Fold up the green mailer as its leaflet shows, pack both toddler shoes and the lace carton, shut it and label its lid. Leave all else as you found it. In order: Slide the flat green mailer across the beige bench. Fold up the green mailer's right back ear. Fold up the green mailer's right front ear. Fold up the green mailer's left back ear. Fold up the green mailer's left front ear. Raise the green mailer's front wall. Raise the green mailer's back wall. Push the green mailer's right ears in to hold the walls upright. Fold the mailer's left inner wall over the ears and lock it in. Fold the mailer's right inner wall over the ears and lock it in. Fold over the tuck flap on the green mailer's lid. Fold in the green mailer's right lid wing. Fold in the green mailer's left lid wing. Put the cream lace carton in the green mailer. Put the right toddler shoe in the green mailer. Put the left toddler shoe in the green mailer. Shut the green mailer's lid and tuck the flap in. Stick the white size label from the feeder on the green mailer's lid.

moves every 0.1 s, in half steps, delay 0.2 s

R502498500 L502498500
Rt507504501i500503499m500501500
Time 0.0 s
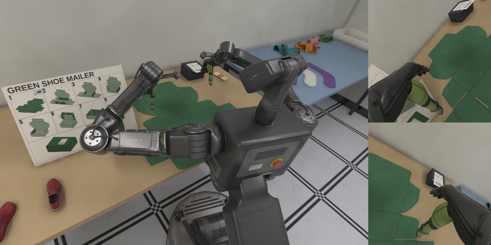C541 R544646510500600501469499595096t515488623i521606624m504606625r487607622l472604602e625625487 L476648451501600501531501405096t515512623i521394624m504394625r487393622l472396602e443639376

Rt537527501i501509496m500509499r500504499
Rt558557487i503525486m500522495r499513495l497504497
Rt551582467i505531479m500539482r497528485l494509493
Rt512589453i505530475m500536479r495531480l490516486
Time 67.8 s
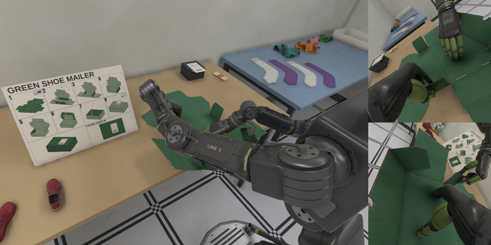C541 R553680420497600501401497487096t515488623i521604625m504607625r487607622l472603603e651649418 L503666436506599492419500441005t515469624i516442626m506456574r490460566l478461559e511615362

Lt500495500
Rm500495502 Lt500495500
Lt500498500
Rt501500500 Lt502483494i503516493m500500499r500499498l501500499
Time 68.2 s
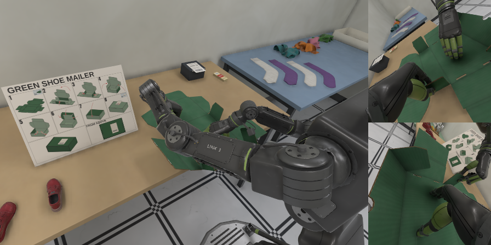C541 R553680420497600501401498487096t515488623i521604625m504607625r487607622l472603603e651649418 L503666436506599492419500441000t515465625i517449625m506456574r490460566l478461559e511615362

Lt504468484i506531482m500500497r500500497l501500497
Lt506459475i509539472r500500497
Rt501500499 L502498500t506460476i509538473m500500497r500500497
Lt506460476i509539473m501500497r500500497l501499497
Rt500501499 Lr500500497
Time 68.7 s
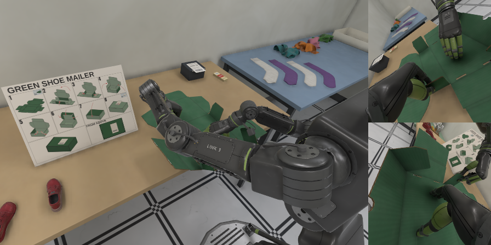C541 R553680420497600501401498487096t515488623i521604625m504607625r487607622l472603603e651649418 L503666436506599492419500441000t515462624i517451625m506456572r490460563l479461557e511615362

Rt499500501 Lm500500497r500500497
Lt506462477i510540472m500500497r500499497l500500498
hold
L508490489505500503500m500500497r500499498l500500498
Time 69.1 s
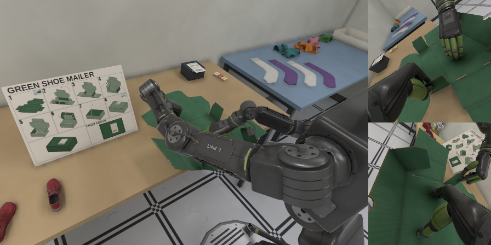C541 R553680420497600501401497487096t515488623i521604625m504607625r487607622l472603603e651649418 L504666436506599492419500441000t515461623i517450625m506455568r490460560l479460554e511615362

L518482475511500508500
L523476466514500510500i510541471m500500497r500499498l500499499
L530478459516500512500
L539482450520500513500e476540407
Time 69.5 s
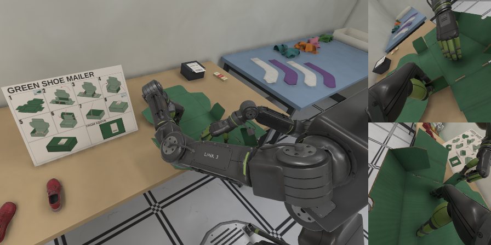C541 R552680420497600501401498487096t515488623i521604625m504606625r487607622l472603603e651649418 L506664433502600497419500441000t515461623i517449625m506455565r490459558l479460552e508620355

L547488440524502514500m500500499r499499499l500499499
L554502433525502516500
L553516437525502516500
Rm497497502 L544526447520502513500
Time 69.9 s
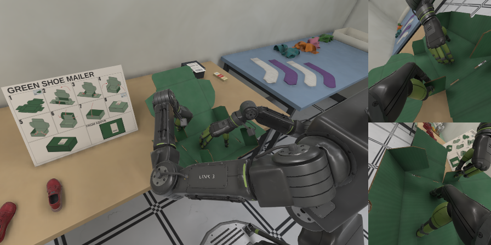C541 R552680420497600501401498486096t515488623i521604625m506605625r487607622l472603603e651649418 L513662423490599513419500441000t515460623i517449625m506455563r490458556l478459551e503629336

L535526462514500510500t506464479i510542470r500499500
L521514481
Rm496497502 L511506492500502500500
L508500497
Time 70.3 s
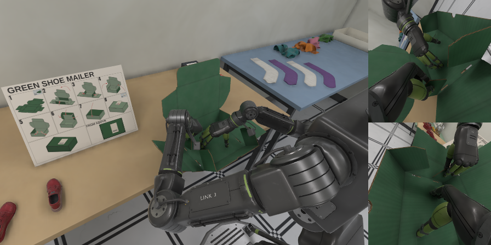C541 R552680419498600501401498486096t515487623i521604625m506605625r487607622l472603603e651649418 L520667414479594527420500441000t515460623i517449625m506455563r490457556l478458551e504635317

Rm496498502
R509506505 L508502497
R512472510500500490500m495499502 L510508497
R513434516m496498502 L509514495
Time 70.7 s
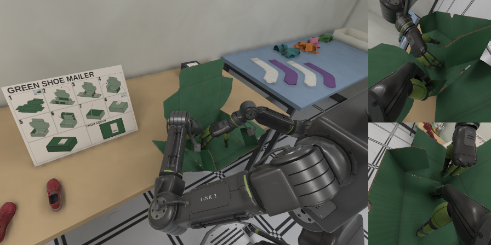C541 R553680419498600500401498486096t515487623i521604625m505605625r487607622l472603603e651649418 L520667414479594528419500441000t515460623i517449625m506455563r490457556l478458551e504636316

R515402516500496498500m500501500 L507518493
R523398519498490502500m502502498 L505520493
R541414530495482509500m503502498
R558436538494476515500
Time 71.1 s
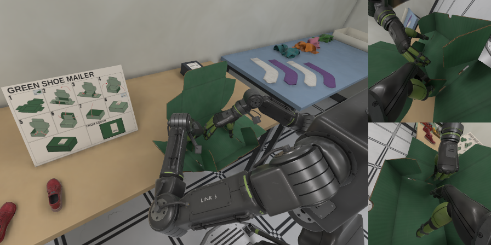C541 R556665423500600500401500483096t515488623i521604625m502605627r487607622l472603603e649645423 L521668413480594528419500441000t515460623i517449625m506455563r490457556l478458551e504636315

R567454542493472519500
R565466543493472519500
R558470538493474519500
R545476528494480515500e536492498
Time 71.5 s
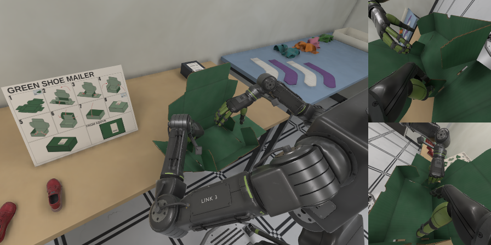C541 R567653431489599496407488466096t515488623i521604625m504606625r487607622l472603603e659639430 L522669413480594528419500441000t516460623i517449625m506455563r490457556l478458551e505636315

R524488512497490507500
R507496503
hold
hold
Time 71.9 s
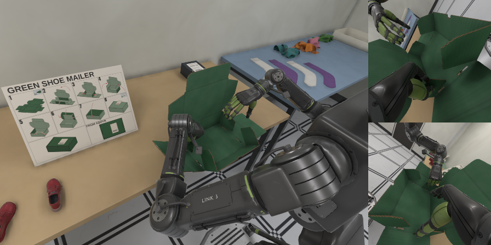C541 R575649436481598491413479455096t515488623i521604625m504606625r487607622l472603603e667637430 L522669413480594528419500441000t516460623i517449625m506455563r490457556l478458551e505636315

hold
Lt504464480i510543469
R500500498
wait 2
R500500500
Rt507504502i501506498m500501500
Rt532524502i504515493m500512498r499505498l499502499
Rt554557489i509530482m501531490r497518492l494507496
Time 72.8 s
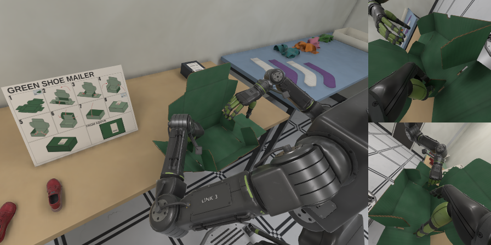C541 R575649436482598491413479456096t515488623i521604625m504606625r487607622l472603603e667637430 L522669413480594528419500441000t516460623i517449625m506455563r490457556l478458551e505636315

Rt548585468i511534474m501540481r493532481l488512491
Rt526573465i509526478m501536476r492529481l485516485
Rt502546474m501522481r493523480l486513485
Rt495520486i503508490r496511487l490508490
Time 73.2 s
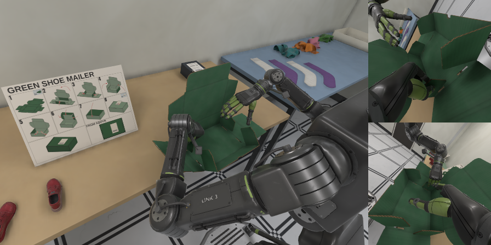C541 R575649436482598491413479456070t574554607i530635606m505642612r482632610l464612597e667637430 L522669413480594528419500441000t516460623i517449625m506455563r490457556l478458551e505636315

Rt495510494l493505493
R502498498500498500500l496504494
R509508495501496508500r500501499
R521522489501490520500 Lt503465480i510543468
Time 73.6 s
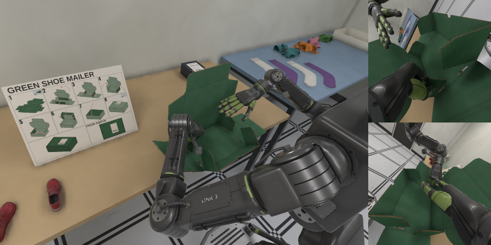C541 R575649436482598491413479456050t570586587i534645595m506657598r477647594l452622585e667637430 L522669413480594528419500441000t516460623i517449625m506455563r490457556l478458551e505636315

R530532485500486528500
R534536483501484530500
R534538483501484532500
R534538483501486532500
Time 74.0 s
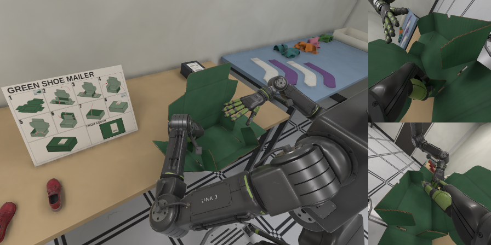C541 R579654433467594489421466449049t569588586i534645594m506657598r477648593l451624582e674640425 L522669413480594528419500441000t516460623i517449625m506455563r490457556l478458551e505636315

R530540485503486530500
R526542488503484530500
R512542500504488524500
R494540515506496513500
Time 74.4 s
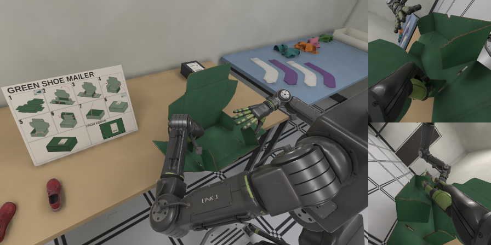C541 R585662430448584485437450440049t569588586i534645594m506657598r477648593l451624582e683644414 L522669413480594528419500441000t516460623i517449625m506455563r490457556l478458551e505636315

R483530521498500498500
R481518521486500488500
R483514521477500481500
R483516519474500478500
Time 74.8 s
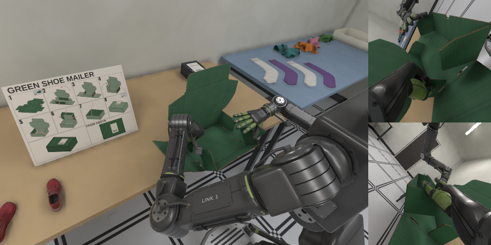C541 R584670432443580482443445439048t569589586i534645594m506657598r477648593l451624582e680647411 L522669413480594528419500441000t516460623i517449625m506455563r490457556l478458551e505636315

R484516517474500478500t500498502
R486518514475500480500t500497502
R488518514475500482500
R488520512477500481500t501497503
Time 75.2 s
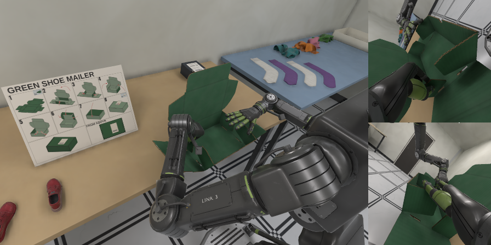C541 R581673436455583466434444449047t568589585i534645594m506657598r477648593l451624582e672646417 L522669413480594528419500441000t516460623i517449625m506455563r490457556l478458551e505636315

R489522510479500481500t500497503
R491524507479500483500t500498503
R495518505486500488500t501497503 Lt502465481i510544467
Rt501497503
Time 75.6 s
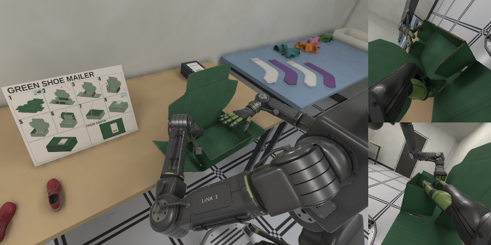C541 R578676438466581451427445459048t568589586i534645594m506657598r477648593l451624582e664645422 L522669413480594528419500441000t516460623i517449625m506455563r490457556l478458551e505636315

R502506498500500498500t501497503
hold
Lt502469484i509541472
R502510498500500498500 Lt500485494i504520490
R502512498497500496500 Lt500501500i500499500
R502514498495500495500 Lt500502500i500497500
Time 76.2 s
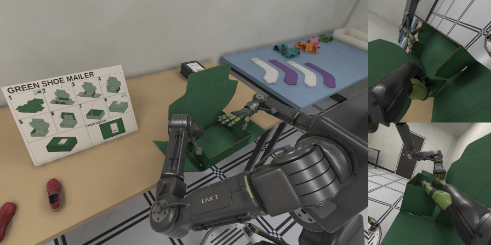C541 R578677438469580448425446461049t569587587i534645594m506657598r477648593l451624582e660644423 L522669413480594528419500441000t515460623i517449625m506455563r490457556l478458551e505636315

R503518495495500495500t501497502l500499500 Lt500504500i499495500
Lt500511500i499487499m500500502r500501502l500501501
Lt500512500i498486499m500501507r500502506l501502505
Rt502497502l499499501 L500476502500498500500t500506500i499490500m500500505r500501505l500501504
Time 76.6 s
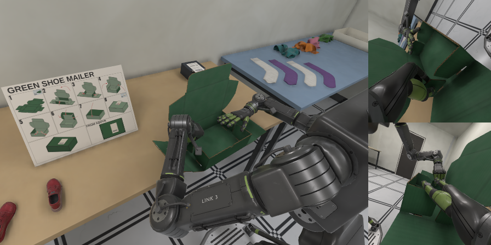C541 R578678438470579447425446462049t568588587i534645594m506657598r477648593l451624581e660644423 L522670413480594527419500441000t515464624i517446625m506455563r490457556l478458551e505636315

L502440500t500501501m500503505r500501503l500501503
Rt503496502 L499416494500496498500i500501501m500502504r500500502l500500502
Rl499498502 L496412488499494494500m500501504r500500502
R505518495495500495500l499498503 L490426475495494483500i500501500r500500502l501500502
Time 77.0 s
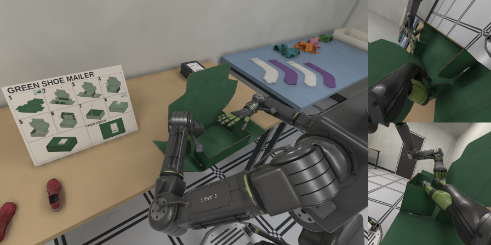C541 R578678438470579447425446462048t568588586i534645594m506657598r477648593l451624581e660644423 L522664413480594527419500441013t515473624i515433625m507456569r490459561l478460555e504635316

Rt502496503 L479446459491494471500m500499502r500500502
L472462450491494465500r500500502l500500502
Rl498498502 L472468448490494463500m500499502r500500502l500500502
R503518495l498499501 L474470451491496467500
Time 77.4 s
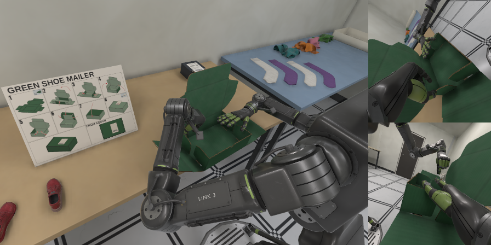C541 R578678438470579447425446462048t569588586i534645594m506657598r477648593l451624582e660644424 L520649407491597523423508437011t515472625i515435625m507457572r490459563l478460557e499629313

L479474459491496471500r500501501
Rt501496503 L488482476495496481500r500501501
hold
L500498500
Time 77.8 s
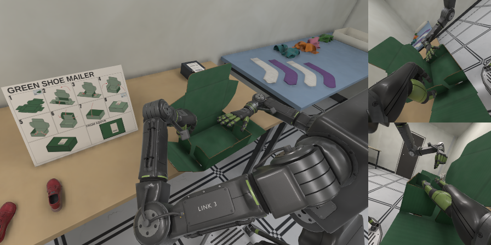C541 R578677438470580447425446462049t569588586i534645594m506657598r477648593l450624582e660644424 L515642396514597518429523434011t515472625i515434625m507457574r490459565l478460559e497626305

Rt501497503l499499501
hold
hold
Rt501497504
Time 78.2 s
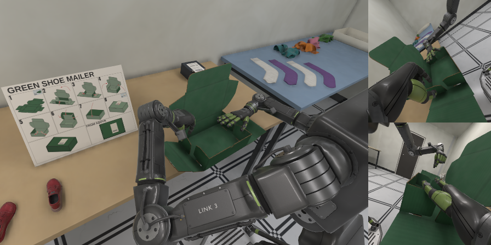C541 R578677438470579447425446462049t569588586i534645594m506657598r477648593l450624582e660644424 L515641395517597517430525433011t515472625i515434625m507456574r490460566l478460559e497626303

L503500504
hold
L500500502
Rt501497502
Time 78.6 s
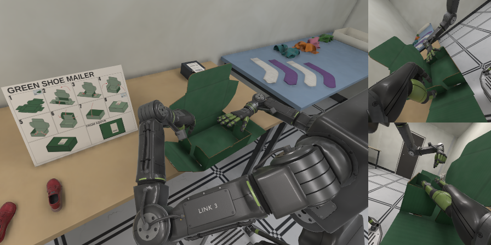C541 R578678438470580448425446462049t569587588i534645594m506657598r477648593l450624582e660644424 L515642395517597517430524433011t515472625i515434625m507456574r490460566l478460559e497626304

Rl500499500
Rl500499500 Li500499500
Lt499506501i500492502m499500507r500500502l501501501
Rl499499499 Lt499519502i500482502m498494525r500501519l502503508
Rt502497502l498501497 Lt500532500i501469500m497469545r498486543l500497531
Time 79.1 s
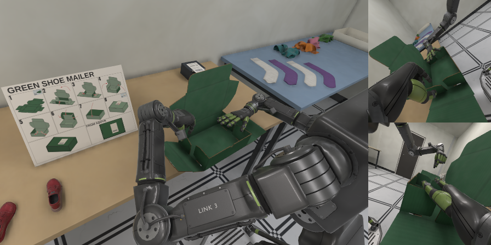C541 R578677438470580448425446462049t568588587i534645594m506657598r477648593l451623584e660644423 L515642395517597517430524433012t515472625i515434625m507457574r490460566l478460559e497626304

Rl498502495 Lt501534497i505469497m497445542r497449553l496469547
Rl498503494 Li506478497m497449526r496440537l491441537
Rl498503493 Lm502470507r500452513l492440513
Rt502497502l498503493 Lt500504499m501484500r501479499l498467497
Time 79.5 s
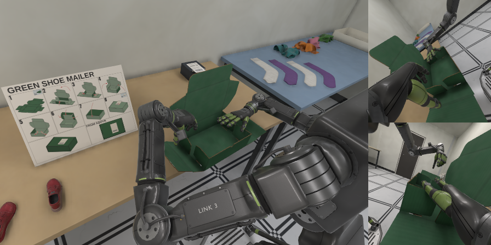C541 R578678438470580448425446462049t569587587i534645594m506657598r477648593l451623583e660644423 L515642395517597517430524433080t515505625i518400626m502419624r487433619l476449601e497626304

Rl498502493 Lr501488498l501487494
Rt502496502l498502494 Ll500493496
Rt501497502 Ll500493497
Rt501497502l499498501 Ll499494497
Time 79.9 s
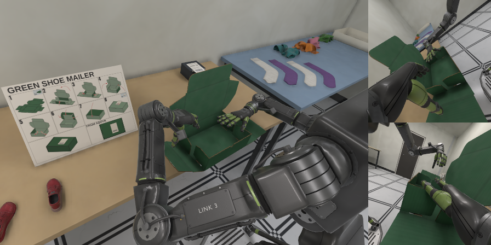C541 R578678438470580447425446462049t570587587i534645594m506657598r477648593l450627577e660644423 L515642395517597517430524433096t515512623i521394624m503395626r488396622l473403606e497626304

Rt501496502l499499502
Rl499499503 L499500496t500487501i500507501m501508500r500508500l500507504
Rt501496503l500499503 L492502487504498497500t500484501i500511501m501512500r500512500
Rt500497503l500498505 L482502476507496493500t500485501i500514501m500512500r500512500l500509504
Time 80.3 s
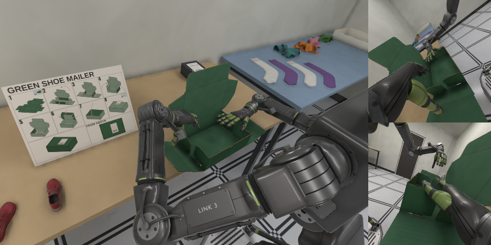C541 R578678439470579447425446462048t568588585i534645594m506657598r477648593l449627575e660644424 L515642395517597517430524433096t515512623i521395624m503394625r488394622l472396602e497626304

Rt501496503l500497505 L477504469511494492500t500488500i500512500m500512500r500512500l501508503
L472506466513492492500t500487500i500512500m500512500r500512500l500507503
Rt502496504l500497505 L472508464513492490500t500487500i500511500m500512500r500512500l500517502
Rt503495504 L472508464511492490500t500488500i500511500m500512500r500512500
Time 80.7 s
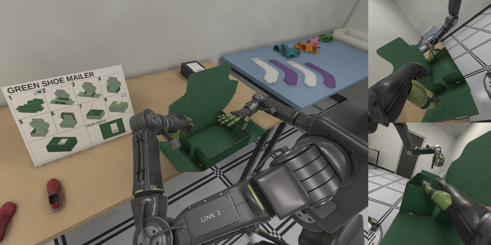C541 R578678439470579447425446462048t567588585i534645594m506657598r477648593l450626579e660644424 L510643390521595524434532432068t515493624i521411626m504409625r488410622l472408608e498626296

Rt503495504l500497504 L472506464511492490500t500490500i500512500m500512500r500512500
Rt502496503 L472506466513494490500t500491500i500512500m500512500r500512500l500509499
Rl500498502 L472510466513494490500t500491500i500513500m500512500r500512500l500511500
L477512467511492490500t500491500i500511500m500512500r500511500l500511500
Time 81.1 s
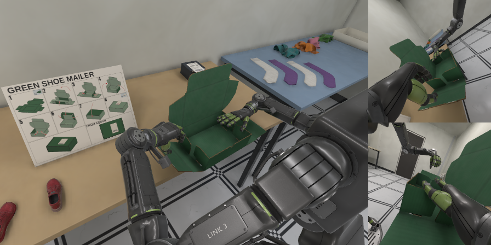C541 R578677438470579447425446462049t568588586i534645594m506657598r477648593l450623582e660644424 L504644382527590534441543432039t515479624i521426626m504425626r488425622l472424609e502625285

Rt501497503 L481514469511492490500t500497500i500506500m500506500r500505500l500505500
L483518470511492492500t500496500i500504500m500505500r500504500l500503500
Rl500500501 L488524472511492492500t500497499i500503499m500502499
Rt502496503 L492528473513494490500t500499500i500501500m500502500
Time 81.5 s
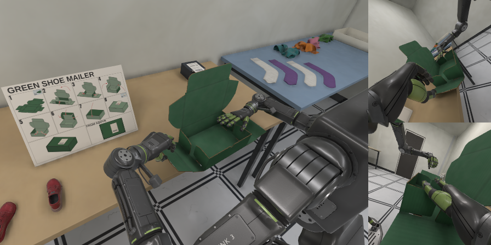C541 R578678438470579447425446462049t568588586i534645594m506657598r477648593l451623583e660644424 L499647375531584544448554434019t515471625i521437626m504437626r488436622l472435609e507628278

Rl499500500 L494532477513494490500t500498500
L499534480511494490500
L503536481509494493500
L503538483511494492500
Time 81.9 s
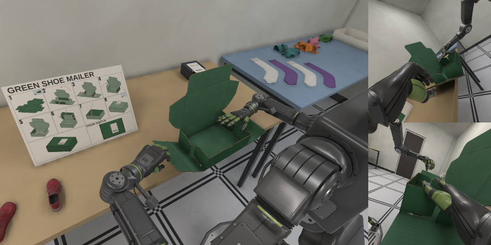C541 R578677438470579447425446462049t568588587i534645594m506657598r477648593l451624582e660644424 L497653370534577554456564437015t515469624i521439626m504439626r488438622l472436609e515633275

Rt502496503 L503538483511494492500
L505538483509494491500
Rl499500499 L506534485509494491500
L504534485509494493500
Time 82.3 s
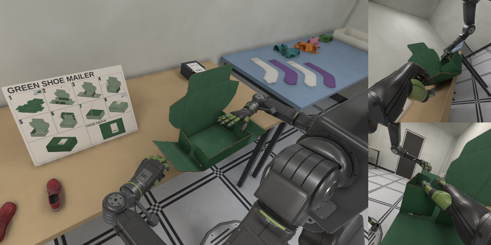C541 R578677438470579447425446462049t569587587i534645594m506657598r477648593l451624582e660644424 L497661366536570562463571441014t515468624i521438626m504439626r488438622l472436609e522638274

L504528487507494495500
L510516497505496495500
Rt502497503l498501497 L525492518502500498500
L542468536500506500500
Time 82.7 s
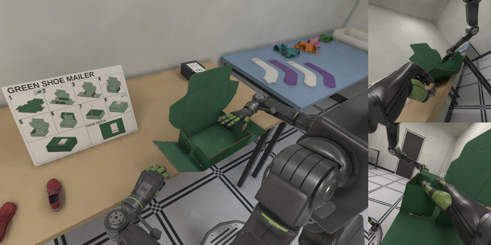C541 R578677438470579447425446462049t569587587i534645594m506657598r477648593l451623584e660644424 L498668363537564568470577444014t515468624i521439626m504439626r488438622l472436609e528643274

Rl498502496 L547448543496516503500e484490498
Rt502497502 L547440545494524503500e463484508
Rt502496502l499502496 L550444549495528505500e457486523
Rt501497502l499502495 L557454554495528505500
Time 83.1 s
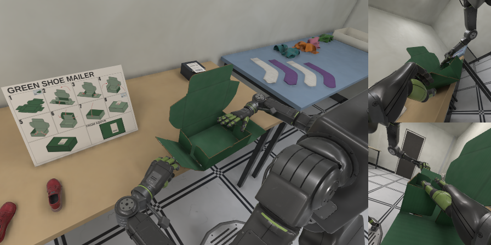C541 R578678438470580447425446462050t570587587i534645594m506657598r477648593l451623583e660644424 L507660369542565564465576446014t515468624i521439626m504439626r488438622l472436609e528643274

Rl499502495 L561464557495530505500
Rt501497503l498502494 L563474557497528505500
Rl498502494 L559482552497524505500
Rl499502494 L549488541496520503500
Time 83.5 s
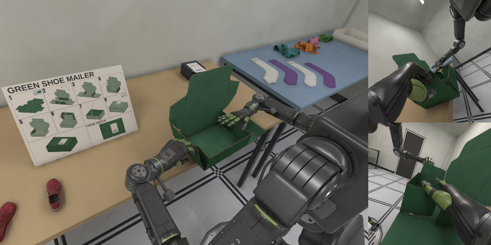C541 R578678438470579447425446462049t569588586i534645594m506657598r477648593l450625581e660644424 L520651380552569551451573452014t515468624i521439626m504439626r488438622l472436609e519641282

Rl499501495 L528494522m500499500
Rl499501496 L509498507
Rt500498502 L502500500500500500500m500498500
Rl499500498
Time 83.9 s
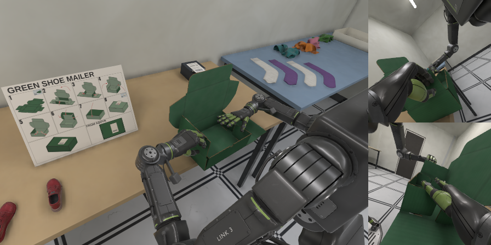C541 R578678438470579447425446462049t570587587i534645594m506657598r477648593l450627576e660644423 L528650387556571543444571457013t515468624i521439626m504439625r488438622l472436609e516643291

Rt500498502l499499501
Rt500497502l500499503
Rl500498504 L505498505
Rl500498505 L524500523
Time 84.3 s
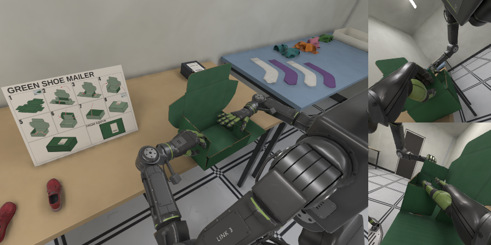C541 R578678438470579447425446462048t568589587i534645594m506657598r477648593l449628573e660644424 L528650386556571543444571457014t515468625i521439626m504439625r488438622l472436609e516643291

Rt503495503l500498505 L541502540498502502500m499499500
Rt503496503l500497505 L541512540494502511500
Rl500496506 L531522530487500520500e483492519
Rt502496502l500496506 L517520518480500527500
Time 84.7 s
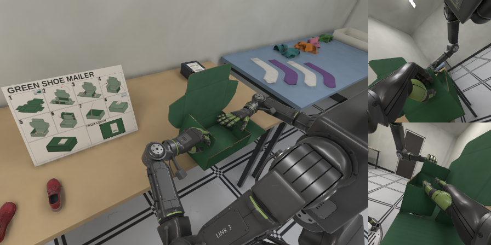C541 R578678438470579447425446462048t567588586i534645594m506657598r477648593l450627577e660644424 L533650392555572542443569456013t515468625i521440625m504438625r488438622l472436609e517644294

L505512507476500530500i500499500m501501500
Rt502496502 L501506504477500532500
Rt501497503l500498503 L498506502480500529500
Rt504495503 L494510499492498511500
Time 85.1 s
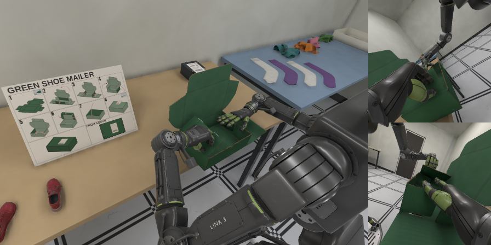C541 R578677438470579447425446462048t568588586i534645594m506657598r477648593l451624582e660644424 L536654394539587530431549448015t515468625i521438626m504438625r488438622l472436609e511641298

Rt503496503 L489514494505498493500i500501500
Rt501497503l499499501 L487518492515500479500
Rt501497503l499499500 L487520494520500473500
L491522497521500468500
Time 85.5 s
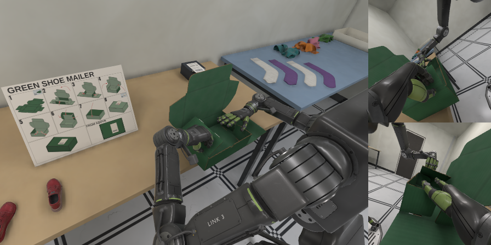C541 R578677439470579447425446462049t569587586i534645594m506657598r477648593l451623584e660644424 L534656394536589528429545446014t515468625i521438626m504439625r488438622l472436609e508638298

Rl499500499 L498520500520500471500i500502499
L503518504508500489500i499504499
L505516507495500507500
Rl498502496 L505514509485500521500
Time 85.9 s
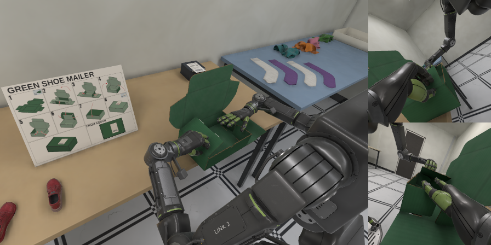C541 R578677438470579447425446462049t569587587i534645594m506657598r477648593l451621585e660644424 L533658393553575540441566455015t515468625i521437626m504438625r488438622l472436609e516644296

Rl498502495 L508514511478500530500
Rl498502494 L508514511477500532500
Rl499503494 L506514511476500530500t499499500m499502501
Rt501497503l499502495 L505514509478498528500
